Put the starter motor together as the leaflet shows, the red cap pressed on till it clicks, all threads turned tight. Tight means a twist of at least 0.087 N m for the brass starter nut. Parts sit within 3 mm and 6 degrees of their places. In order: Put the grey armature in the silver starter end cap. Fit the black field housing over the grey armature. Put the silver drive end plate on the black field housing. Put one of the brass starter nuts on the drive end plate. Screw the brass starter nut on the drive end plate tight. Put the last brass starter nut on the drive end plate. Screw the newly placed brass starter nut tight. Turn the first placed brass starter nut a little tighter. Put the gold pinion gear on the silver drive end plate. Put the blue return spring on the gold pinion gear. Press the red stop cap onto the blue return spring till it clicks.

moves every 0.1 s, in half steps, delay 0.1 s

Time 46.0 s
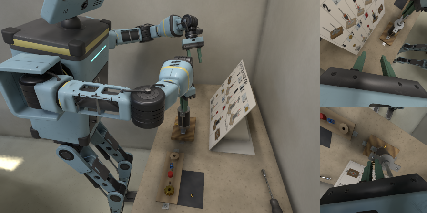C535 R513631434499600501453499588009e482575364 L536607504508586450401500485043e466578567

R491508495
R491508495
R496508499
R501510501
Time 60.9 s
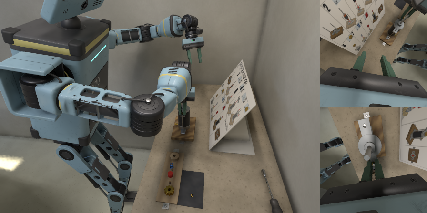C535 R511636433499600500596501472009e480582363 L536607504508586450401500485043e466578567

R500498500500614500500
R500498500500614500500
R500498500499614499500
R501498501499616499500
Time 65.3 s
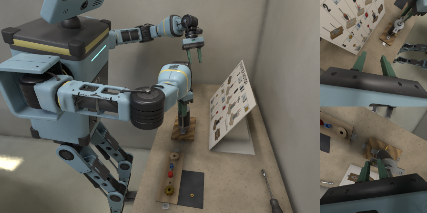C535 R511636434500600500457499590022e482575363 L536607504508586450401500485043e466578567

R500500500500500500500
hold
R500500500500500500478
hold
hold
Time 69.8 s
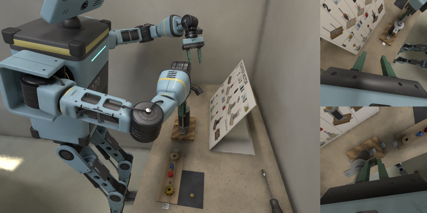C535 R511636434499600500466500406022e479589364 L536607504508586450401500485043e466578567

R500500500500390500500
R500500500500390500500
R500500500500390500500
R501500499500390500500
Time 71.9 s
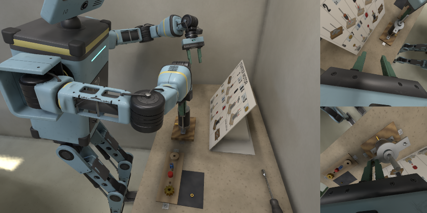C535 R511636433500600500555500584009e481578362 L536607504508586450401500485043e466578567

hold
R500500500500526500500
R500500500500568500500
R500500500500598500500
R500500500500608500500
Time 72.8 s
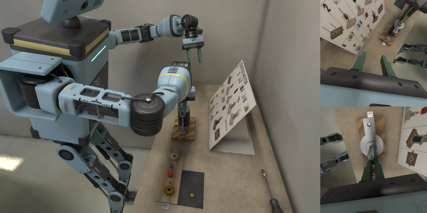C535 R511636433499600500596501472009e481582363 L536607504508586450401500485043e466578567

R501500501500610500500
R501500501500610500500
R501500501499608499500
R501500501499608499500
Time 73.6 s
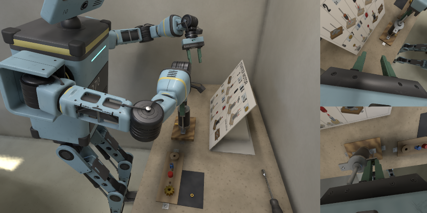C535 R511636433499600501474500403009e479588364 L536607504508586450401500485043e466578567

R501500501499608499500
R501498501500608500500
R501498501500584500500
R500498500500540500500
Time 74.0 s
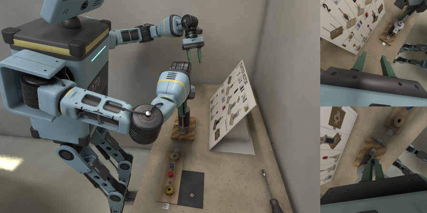C535 R511636433499600500412499452009e478592365 L536607504508586450401500485043e466578567

R500498500500510500500
hold
hold
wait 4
R500496500500500500510
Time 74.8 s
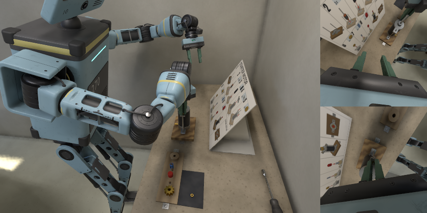C535 R511636433499600501408499461009e478593365 L536607504508586450401500485043e466578567

hold
hold
R500502500
hold
hold
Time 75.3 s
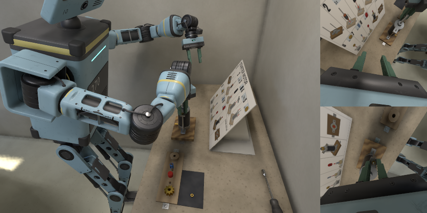C535 R511636434499600501408499461019e478592365 L536607504508586450401500485043e466578567

hold
hold
hold
R500502500
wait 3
R500476492500496500500
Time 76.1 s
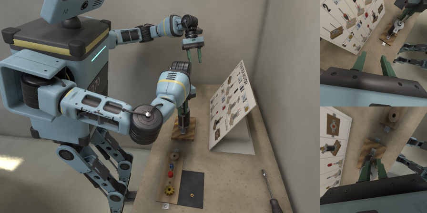C535 R511636434499600501408499461019e478593365 L536607504508586450401500485043e466578567

R500458476500488500503e506458473
R502478445501472499500e496462442
R500514414500456500500
R500536397499448501500
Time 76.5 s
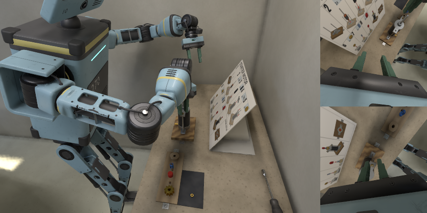C535 R511632425500600501415500447022e478587359 L536607504508586450401500485043e466578567

R501534398500448500500
R500536400501450501500
R501534398500448500500
R501534398500448500500
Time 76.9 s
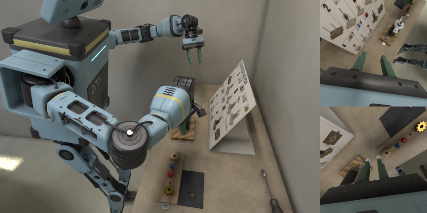C535 R511640402499600501442500419022e470588340 L536607504508586450401500485043e466578567

R503536399500448500500
R503536399500448500500
R500534400500448500500
R500536400500452500500
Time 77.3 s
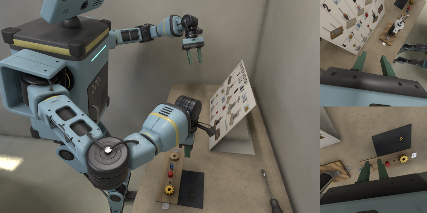C535 R512648377499600501483501402022e457587323 L536607504508586450401500485043e466578567

R501536401500454500500
R501540404500452500500
R500548411500452500500
R500552441499466499500
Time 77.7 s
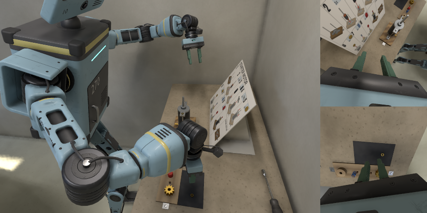C535 R512656358499600501514501401022e450587317 L536607504508586450401500485043e466578567

R500550473499482499500
R501530493500492500500
hold
hold
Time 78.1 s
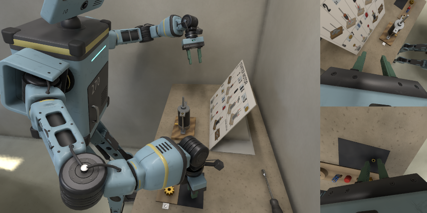C535 R512665352499600500527501404022e447589316 L536607504508586450401500485043e466578567

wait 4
R501500501
hold
hold
hold
R497510500499494501500
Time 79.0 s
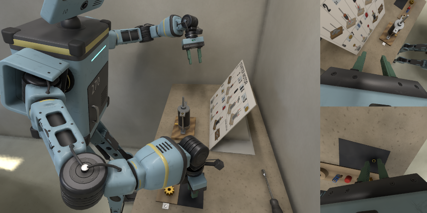C535 R512665352500600500526501404022e447589316 L536607504508586450401500485043e466578567

R497520500500490503500
R497522500500494503500
R499518499
R499514499
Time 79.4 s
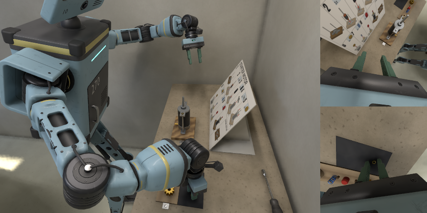C535 R512668352498600500531501405022e448591317 L536607504508586450401500485043e466578567

R500510500
hold
hold
R500500500500500500478
hold
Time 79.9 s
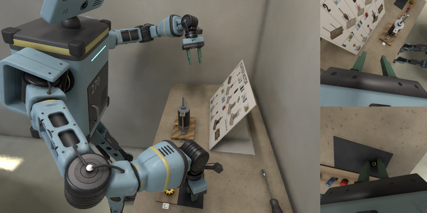C535 R512670352498600500531501405022e448591318 L536607504508586450401500485043e466578567

hold
hold
hold
hold
R499470501
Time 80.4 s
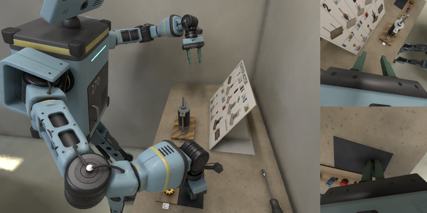C535 R512670352498600500531501405009e448591318 L536607504508586450401500485043e466578567

R499440507500496500500e499468489
R500432527500474500500
R497440551501452501500
R495450571501436501500
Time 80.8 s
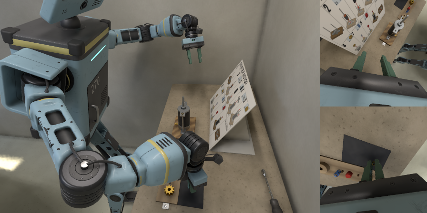C535 R512660355499600500538500408009e448586317 L536606504508586450401500485043e466578567

R497456581503426500500
R494460587503422500500
R493462585500424500500
R494460587500424500500
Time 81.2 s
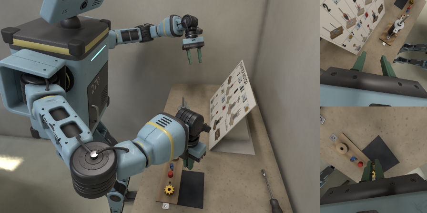C535 R510648375499600500585501447009e457584323 L536607504508586450401500485043e466578567

R494462587501424501500
R495462585501424501500
R495462585503424500500
R494460589503424500500e545478552
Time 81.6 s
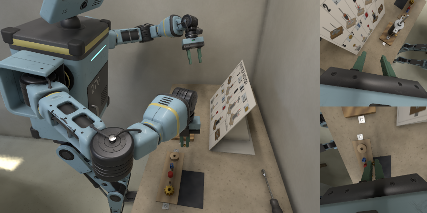C535 R509641391499600500600501495009e464582330 L536607504508586450401500485043e466578567

R493458594501426499500
R493460597500426500500
R494464598501424501500
R494470595503424500500
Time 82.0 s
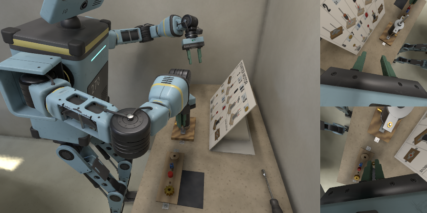C535 R507632412499600500586501551009e474577343 L536607504508586450401500485043e466578567

R494474589501424499500
R494482587501422499500
R494488581501422499500
R495496577501424499500
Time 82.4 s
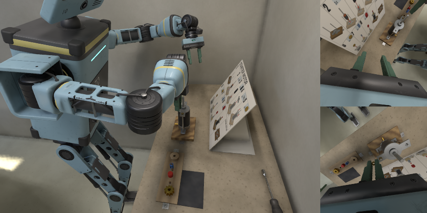C535 R506626434499600501536500593009e482573363 L536607504508586450401500485043e466578567

R496502575501424499500
R499506581500422500500
R507510582500426500500
R525514561501444499500
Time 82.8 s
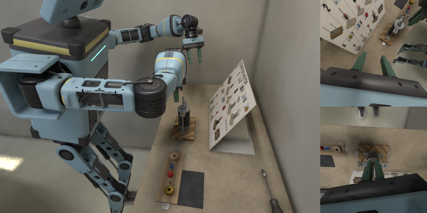C535 R505626449499600501486499599009e484573375 L536607504508586450401500485043e466578567

R545518533501464499500
R554518509500482500500
R552516493
R532510491
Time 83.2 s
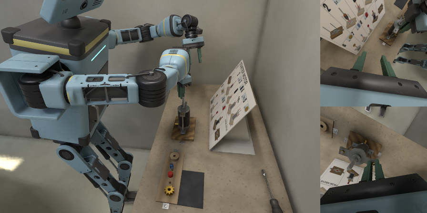C535 R513630458499600501457499590009e484573387 L536607504508586450401500485043e466578567

hold
hold
hold
hold
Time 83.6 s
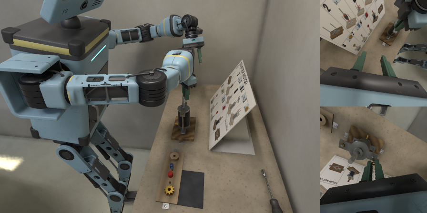C535 R517631457499600501457499590009e484574388 L536607504508586450401500485043e466578567

hold
R496504499
R490508496
R488510495
R491508495
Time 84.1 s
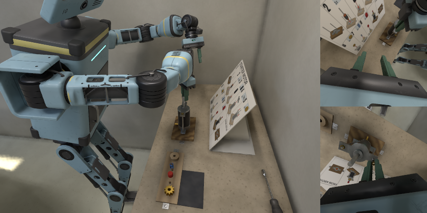C535 R516633456499600501457499590009e484575386 L536607504508586450401500485043e466578567

R497508497
R503510500
R501512501
R500512500
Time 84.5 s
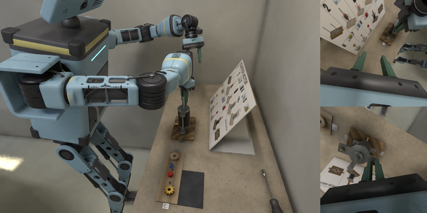C535 R516634456499600501457499590009e484575386 L536607504508586450401500485043e466578567

hold
R500502500501500499500
hold
hold
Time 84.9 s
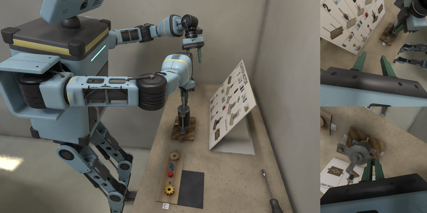C535 R515635456500600501457499590009e483576386 L536607504508586450401500485043e466578567

R499502501500548500500
R499502501500596500500
R499502501500614500500
R499502501500616500500
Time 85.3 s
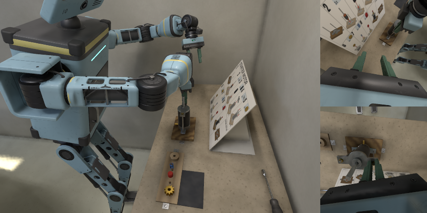C535 R515636456500600501501499600009e483577386 L536607504508586450401500485043e466578567

R499502501501616501500
R500502503501616501500
R500500503500616500500
R501500501500616500500
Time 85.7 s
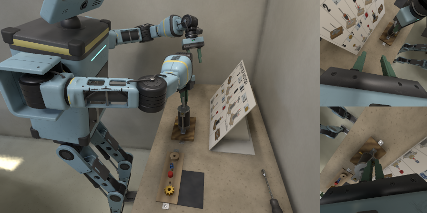C535 R516636456500600501577500563009e483578386 L536607504508586450401500485043e466578567

R501500501501618501500
R500500500500616500500
R501500501500616500500
R501500501500616500500
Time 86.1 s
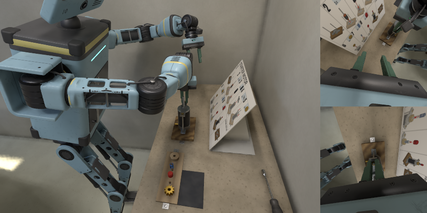C535 R516636456499600501598501480009e483580386 L536607504508586450401500485043e466578567

R500500500500616500500
R500500500500616500500e496520502
R500500500500614500500
R500500500500616500500
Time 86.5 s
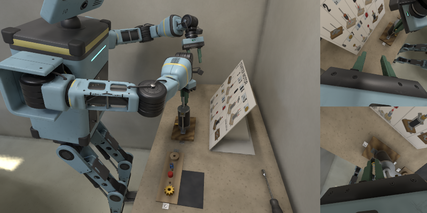C535 R516636456499600501548501412009e482583387 L536607504508586450401500485043e466578567

R500500500500616500500
R500500500500614500500
R500500500500614500500
R499500501500614500500
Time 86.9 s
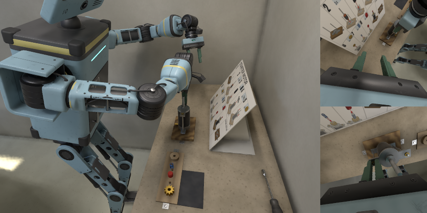C535 R516636456499600501453501412009e481587387 L536607504508586450401500485043e466578567

R499500501500614500500
R499500501501614501500
R499500501501616501500
R499500501500608500500
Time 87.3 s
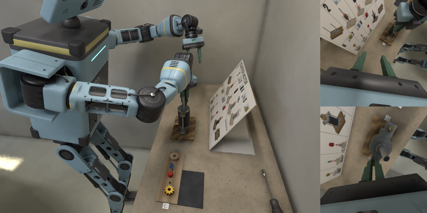C535 R516636456500600501402500479009e480591388 L536607504508586450401500485043e466578567

R499500501500566500500
R499500501501524501513
hold
hold
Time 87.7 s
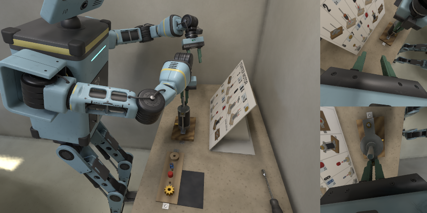C535 R516636456499600501400499509022e479593389 L536607504508586450401500485043e466578567

R500500500
R501500499500492500500
R501500499500452500500
R501500499500408500500
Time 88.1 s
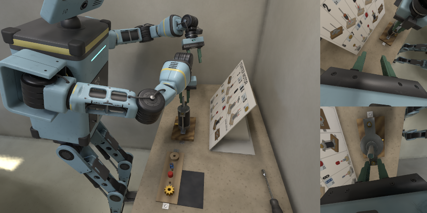C535 R516636456499600502400499502022e479592389 L536607504508586450401500485043e466578567

R500500500499388499500
R501500501500384500500
R500500500500386500500e504490498
R500500500501386499500
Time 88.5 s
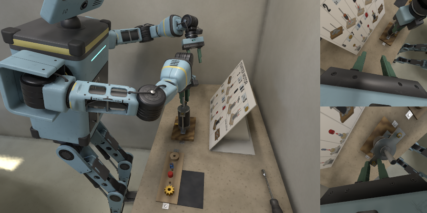C535 R516636456499600501439500420022e481588388 L536607504508586450401500485043e466578567

R499502501501384499500
R500500500500384500500
R500500500500386500500
R500500500500386500500
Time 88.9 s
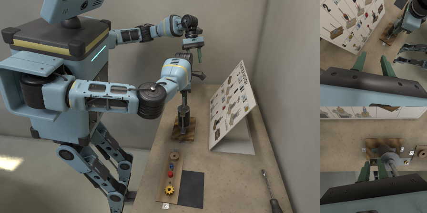C535 R516636456499600501522501402022e482585387 L536607504508586450401500485043e466578567

R500500500500384500500
R500500500500386500500
R500500500500386500500
R500500500501384499500
